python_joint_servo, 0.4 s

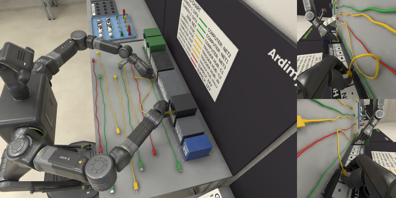R joints 105 33 -104 78 115 -28 -78, 672 -76 932, 70 7 -71, -10 100 0, 2, tips 20 36 124, 16 60 125, 6 46 62, -10 43 56, -22 42 51. L joints 99 53 -97 86 110 -28 -84, 660 227 930, 76 3 -65, -4 100 0, 3, tips 17 -34 124, 16 -59 125, 7 -45 62, -10 -43 56, -22 -42 51. Torso joints 212. Base. Camera 430 -624 1777, 15 61 -78, 97 -23 0
right.servo_j([1.827, 0.574, -1.816, 1.357, 2.003, -0.491, -1.364])
right.gripper.move(0.002)
right.move_thumb(0.020, 0.036, 0.124)
right.move_index(0.016, 0.060, 0.125)
right.move_middle(0.006, 0.046, 0.062)
right.move_ring(-0.010, 0.043, 0.056)
right.move_little(-0.022, 0.042, 0.051)
left.servo_j([1.731, 0.926, -1.687, 1.503, 1.915, -0.495, -1.459])
left.gripper.move(0.003)
left.move_thumb(0.017, -0.034, 0.124)
left.move_index(0.016, -0.059, 0.125)
left.move_middle(0.007, -0.045, 0.062)
left.move_ring(-0.010, -0.043, 0.056)
left.move_little(-0.022, -0.042, 0.051)
torso.move(0.212)
base.move(0.000, 0.000, 0.000)

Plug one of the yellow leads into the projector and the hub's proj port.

right.servo_j([1.820, 0.568, -1.809, 1.333, 2.006, -0.490, -1.377])
right.gripper.move(0.000)
right.move_thumb(0.020, 0.068, 0.108)
right.move_index(0.022, 0.027, 0.108)
right.move_ring(-0.010, 0.042, 0.056)
right.move_little(-0.021, 0.041, 0.052)
left.servo_j([1.732, 0.940, -1.691, 1.525, 1.898, -0.484, -1.445])
left.gripper.move(0.000)
left.move_thumb(0.015, -0.049, 0.119)
left.move_index(0.019, -0.042, 0.119)
left.move_middle(0.006, -0.045, 0.063)
left.move_little(-0.021, -0.041, 0.051)
